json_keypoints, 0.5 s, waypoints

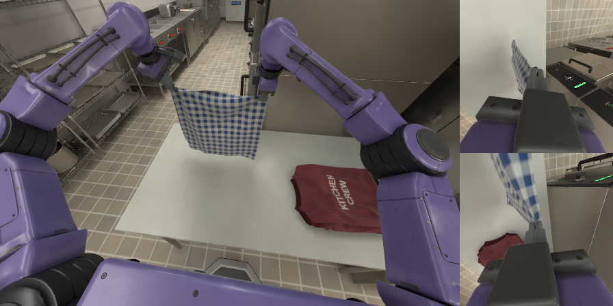R 647 -37 400, 44 1 -90, 90 1 44, 2. L 644 308 421, 44 0 -90, 87 -23 43, 2. Base. Head 8 50. Camera 127 11 690, 64 9 -77, 14 -99 0
{"right": {"points": [594.6, -37.5, 507.8, 637.0, -36.7, 394.9, 657.0, -36.6, 404.7]}, "left": {"points": [591.1, 307.2, 528.4, 653.4, 305.0, 425.3, 634.4, 310.1, 416.0]}, "base": [0.0, 0.0, 0.000], "head": [0.139, 0.871]}

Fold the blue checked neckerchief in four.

{"right": {"points": [594.5, -37.5, 507.8, 635.7, -36.8, 394.4, 658.2, -36.6, 405.3]}, "left": {"points": [590.9, 307.3, 528.4, 652.6, 305.2, 425.0, 635.2, 309.9, 416.5]}}
